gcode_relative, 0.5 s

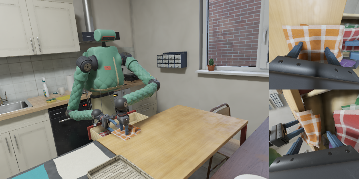R 583 -289 126, 88 25 -41, -42 0 -91, 84. L 716 -291 147, 1 0 -100, -98 18 -1, 76. Base. Camera 1664 -899 707, -77 60 -23, 63 78 -8

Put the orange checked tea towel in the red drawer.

T1 G91 G1 X27.6 Y5.9 Z-2.8 A0.1 B0.0 C-0.4 S87.0
T2 G91 G1 X1.8 Y1.3 Z20.9
